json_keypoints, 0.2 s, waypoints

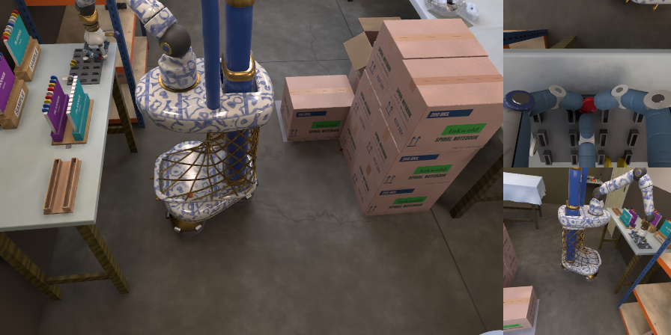R 409 -312 775, -1 0 -100, 50 87 0, 17, tips 0 -14 133, 14 9 132, -16 9 132. Base. Camera -14 1177 1915, -12 -58 -80, -99 13 6
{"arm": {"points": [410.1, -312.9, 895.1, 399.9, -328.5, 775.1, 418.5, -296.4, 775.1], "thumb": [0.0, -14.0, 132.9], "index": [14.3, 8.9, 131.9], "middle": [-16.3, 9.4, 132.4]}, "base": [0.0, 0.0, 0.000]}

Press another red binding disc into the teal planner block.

{"arm": {"points": [410.0, -312.8, 925.1, 403.8, -322.1, 805.1, 414.7, -302.8, 805.1], "thumb": [0.0, -11.6, 132.2], "index": [11.4, 6.5, 130.0], "middle": [-12.6, 7.4, 130.1]}, "base": [-0.8, -0.3, -0.001]}
